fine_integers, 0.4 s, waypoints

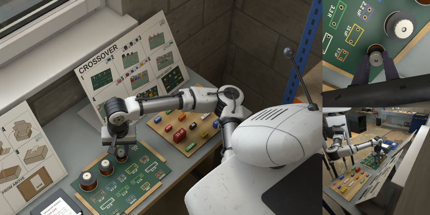R 680 87 811, 0 0 -100, 57 82 0, 26. Base. Camera -130 546 2180, 50 -39 -77, -61 -79 0
67968,8736,81145,9358,29959,-50,2576,0,0,0

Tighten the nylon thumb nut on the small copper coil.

67981,8720,81168,21643,22738,67,1745,0,-3,1
